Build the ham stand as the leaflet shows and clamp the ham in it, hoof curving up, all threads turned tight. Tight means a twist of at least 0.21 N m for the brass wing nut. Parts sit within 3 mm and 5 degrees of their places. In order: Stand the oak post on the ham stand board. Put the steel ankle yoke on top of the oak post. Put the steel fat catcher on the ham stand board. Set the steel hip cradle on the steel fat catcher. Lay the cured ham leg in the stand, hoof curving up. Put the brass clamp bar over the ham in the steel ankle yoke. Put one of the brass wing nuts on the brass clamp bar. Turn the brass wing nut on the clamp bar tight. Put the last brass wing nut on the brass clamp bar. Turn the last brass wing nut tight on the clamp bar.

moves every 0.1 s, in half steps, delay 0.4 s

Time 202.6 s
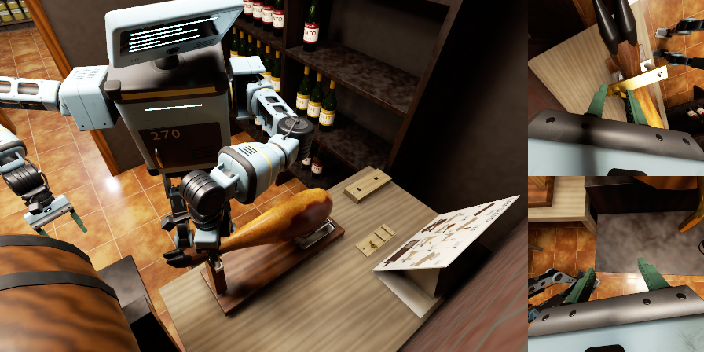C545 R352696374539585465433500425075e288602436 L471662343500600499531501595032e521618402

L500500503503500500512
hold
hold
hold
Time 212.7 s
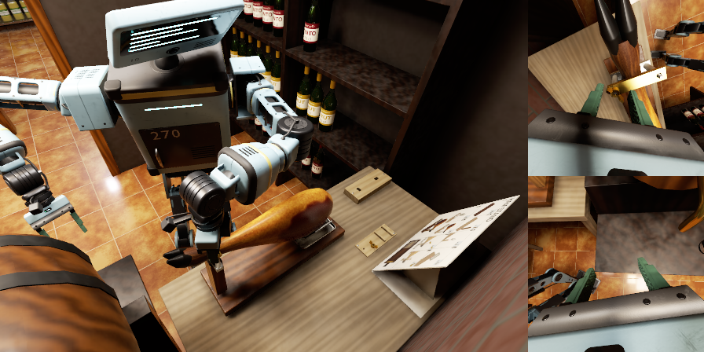C545 R352696374539585465433500425075e288602436 L471662343500600500479499598044e521617402

L500500500500386500500
L500500500500386500500
L500500500498386499500
L500500500498386499500
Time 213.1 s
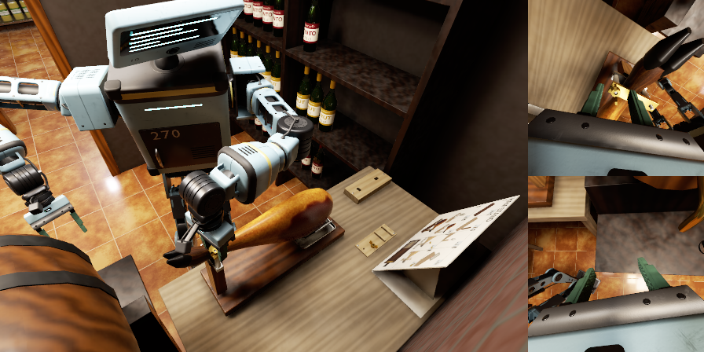C545 R352696374539585465433500425075e288602436 L471662343500600500412500548044e521617402

L500500500498386499500
L500500500500386500500
L500500500500386500500
L500500500500416500500
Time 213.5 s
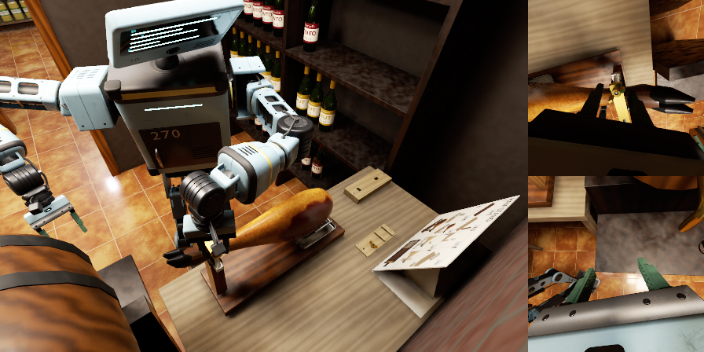C545 R352696374539585465433500425075e288602436 L471662343500600500406500466044e521617402

L500500500500460500460
L500500500500490500460
L500500500500500500466
hold
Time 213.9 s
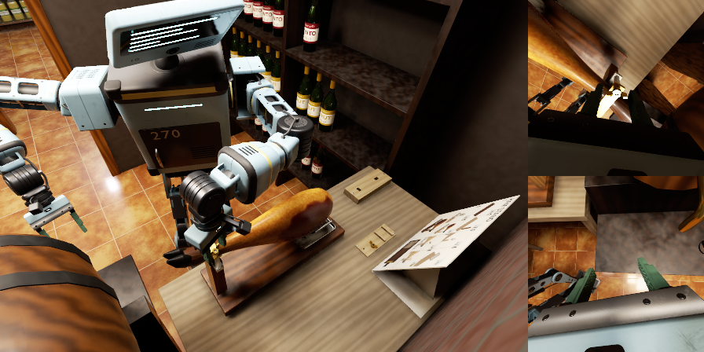C545 R352696374539585465433500425075e288602436 L471662343500600500459500409041e521616402

hold
L500500500500530500500
L500500500500576500500
L500500500500606500500
L500500500500614500500
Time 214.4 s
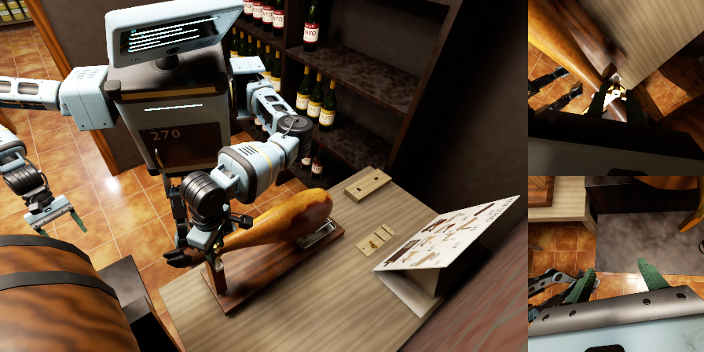C545 R352696374539585465433500425075e288602436 L471662343500600500461500408032e521616402

L500500500502614501500
L500500500502614501500
L500500500502614501500
L500500500502614501500
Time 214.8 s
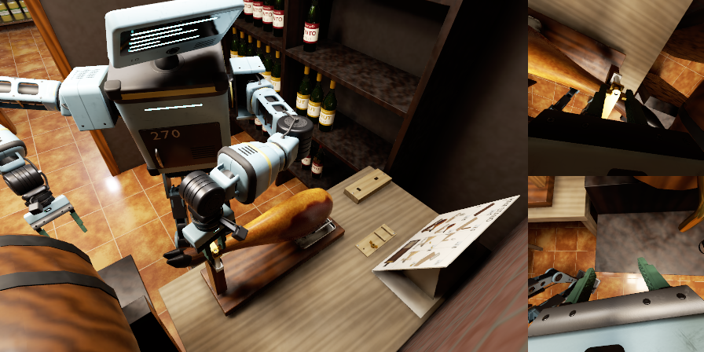C545 R352696374539585465433500425075e288602436 L471662343500600500417500445032e521617402

L500500500502614501500
L500500500502614501500
L499500502503614502500
L499500502503614502500
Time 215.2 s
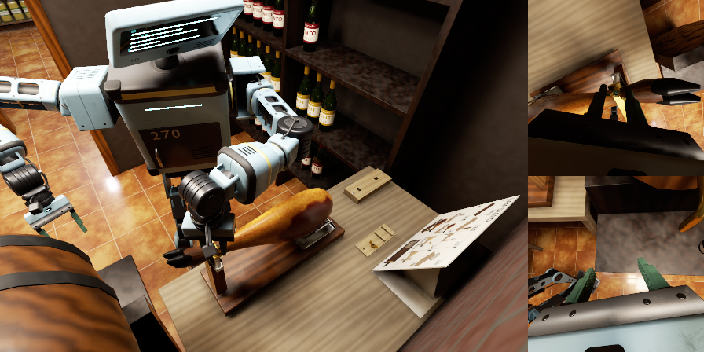C545 R352696374539585465433500425075e288602436 L471662343501600500404501527032e521617401

L499500502502614501500
L499500502502614501500
L499500502503610500500
L499500502503572500500
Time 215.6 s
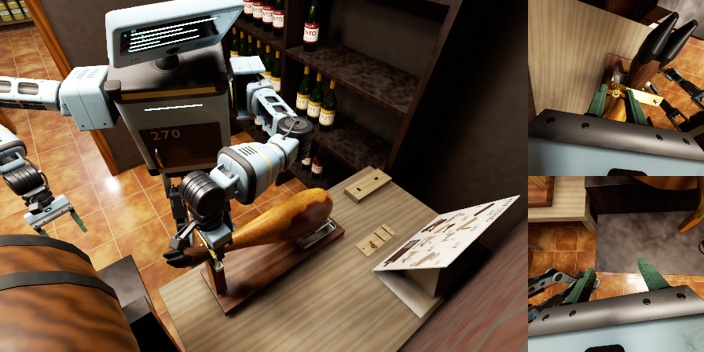C545 R352696374539585465433500425075e288602436 L471662343500600500466500594032e521618401

L500500503503528500500
hold
hold
L500500503503500500512
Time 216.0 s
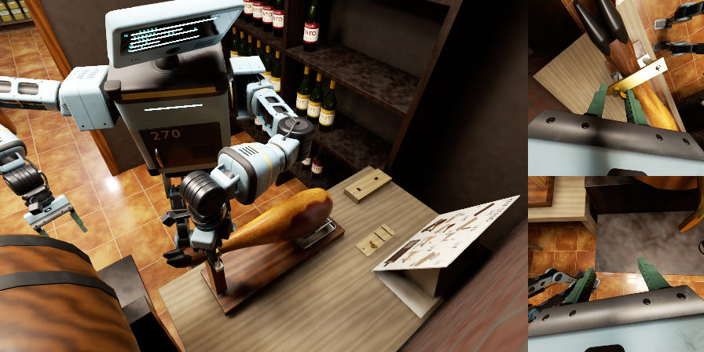C545 R352696374539585465433500425075e288602436 L471662343500600499535501594032e521618402

hold
hold
hold
L498500499500494500500
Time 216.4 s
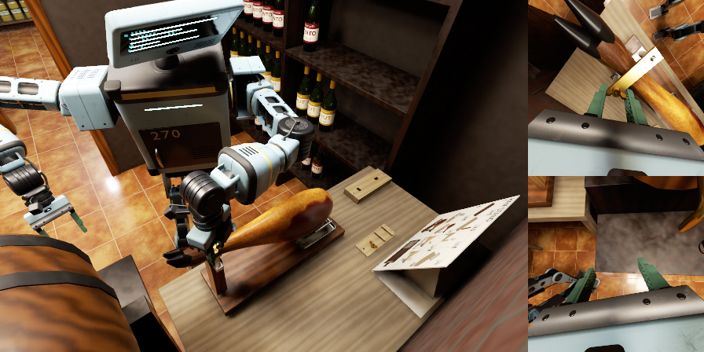C545 R352696374539585465433500425075e288602436 L471662343500600499540501592032e521618402

L500500500500456500500
L500500500500412500500e500492500
L500500500500390500500
L500500500498386499500
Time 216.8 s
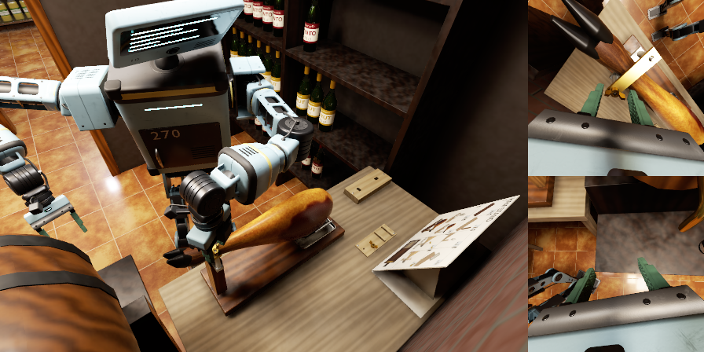C545 R352696374539585465433500425075e288602436 L471662343500600500540500592044e521618401

L500500500498386499500
L500500500500386500500
L500500500500386500500
L500500500500386500500
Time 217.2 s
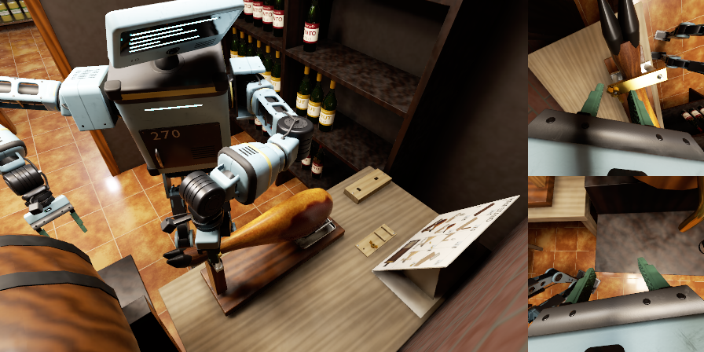C545 R352696374539585465433500425075e288602436 L471662343500600500476500597044e521617401

L500500500498386499500
L500500500498386499500
L500500500498386499500
L500500500500386500500
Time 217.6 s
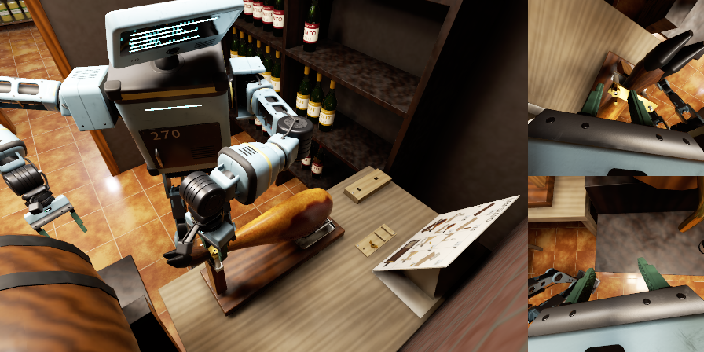C545 R352696374539585465433500425075e288602436 L471662343500600501411500546044e521617401

L500500500500386500500
L500500500498386499500
L500500500498400499500e502490501
L500498500500442500500
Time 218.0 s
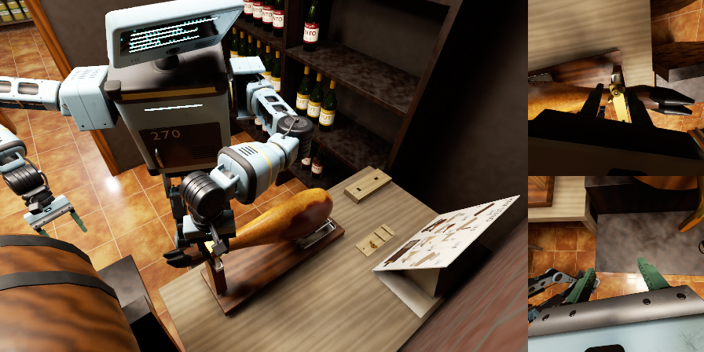C545 R352696374539585465433500425075e288602436 L471662343500600500407500463044e521617402

L500498500500482500460
L500500500500498500460
L500502500500502500462
hold
